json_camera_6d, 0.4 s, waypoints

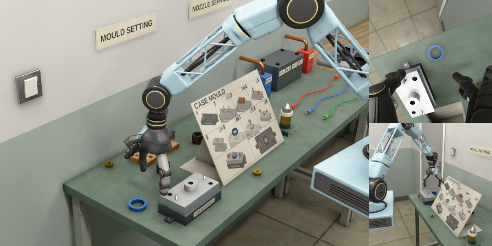R -98 164 1688, -8 89 45, -49 -42 76, 115, tips 0 -73 176, 30 125 157, 0 65 178, -30 124 157. Base. Camera 1023, 2 -89 -45
{"arm": {"position": [-0.098, 0.164, 1.688], "rotation": [-0.866, 0.160, -0.473, -0.493, -0.425, 0.759], "gripper": 0.115, "thumb": [0.000, -0.073, 0.176], "index": [0.030, 0.125, 0.157], "middle": [0.000, 0.065, 0.178], "ring": [-0.030, 0.124, 0.157]}, "base": [0.000, 0.000, 0.000]}

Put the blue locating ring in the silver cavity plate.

{"arm": {"position": [-0.144, 0.210, 1.707], "rotation": [-0.907, 0.167, -0.388, -0.421, -0.414, 0.807], "gripper": 0.086, "thumb": [0.000, -0.060, 0.176], "index": [0.030, 0.125, 0.156], "middle": [0.000, 0.047, 0.178], "ring": [-0.030, 0.125, 0.157]}, "base": [0.000, 0.000, 0.000]}
